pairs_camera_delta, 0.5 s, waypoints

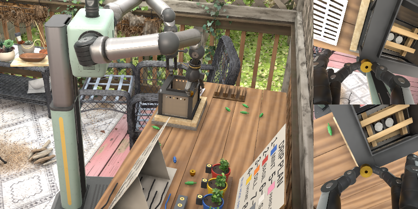R 175 -64 2068, -7 81 59, 56 -46 69, 19, tips 0 -19 144, 23 88 141, 0 18 147, -23 84 143. L 83 -188 2295, 3 94 35, -5 35 -93, 17, tips 0 19 145, 23 -78 145, 0 -15 145, -23 -78 145. Base. Camera 1113, 2 -88 -47

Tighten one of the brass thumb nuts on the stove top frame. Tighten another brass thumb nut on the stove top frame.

R: position x=+1 y=+0 z=+0 rotation rx=+0.0 ry=+0.1 rz=+0.1 grip=+11 thumb thumb_x=+0 thumb_y=-7 thumb_z=+1 index index_x=+0 index_y=+5 index_z=-4 middle middle_x=+0 middle_y=+7 middle_z=+0 ring ring_x=+0 ring_y=+5 ring_z=-4 | L: position x=+0 y=+0 z=+0 rotation rx=+0.2 ry=+7.0 rz=+2.8 grip=-15 thumb thumb_x=+0 thumb_y=-30 thumb_z=-17 index index_x=+0 index_y=+0 index_z=+0 middle middle_x=+0 middle_y=+40 middle_z=-24 ring ring_x=+0 ring_y=+0 ring_z=+0 | base forward=+0 left=+0 turn_left=+0.0
